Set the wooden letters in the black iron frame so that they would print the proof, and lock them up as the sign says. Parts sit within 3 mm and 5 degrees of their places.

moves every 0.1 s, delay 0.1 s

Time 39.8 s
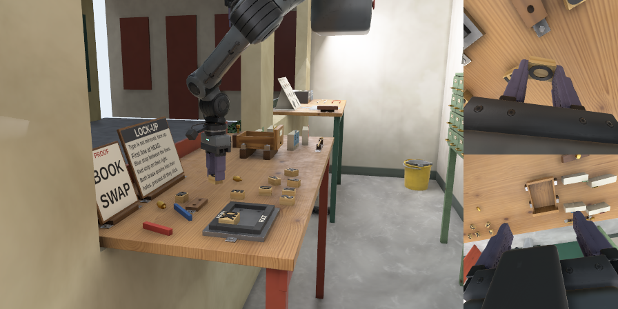C512 R508466719500600500530500595094e580385739 L490586557500600500443500582037e517476500

L514500442500477500500
L516500443500477500500
L518500445500478500500
L518500447500479500500
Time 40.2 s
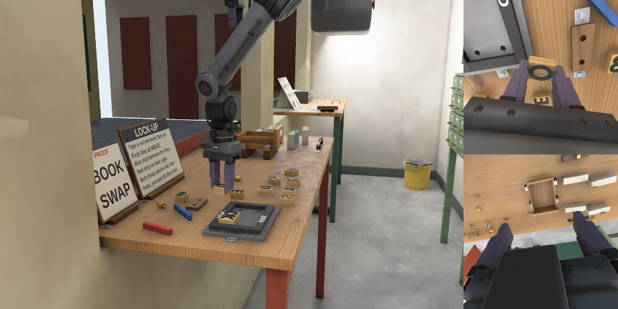C512 R508466719500600500530500595094e580385739 L495586531500600500418500557037e527464488

L517501454500482500500
L514501463500486500500
L510500477500491500500
L505500490
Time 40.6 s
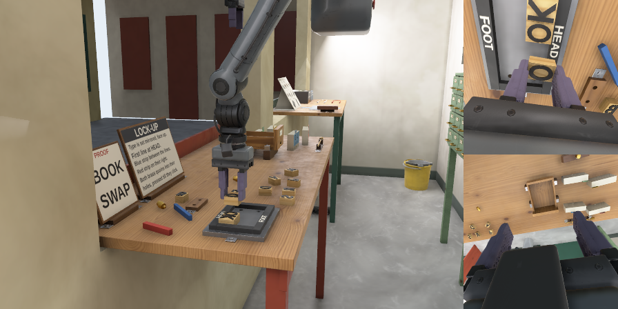C512 R508466719500600500530500595094e580385739 L502587510500600500405500532037e533454483

hold
L500500501500500500500
hold
L499504500
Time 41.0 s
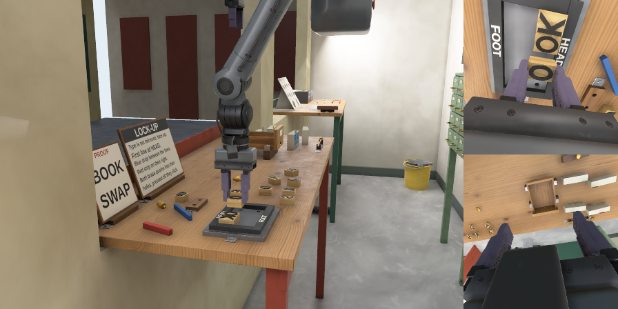C512 R508466719500600500530500595094e580384738 L503587508500600500404500529037e534453482

L499511499
L499515499
L498514500
L497511499
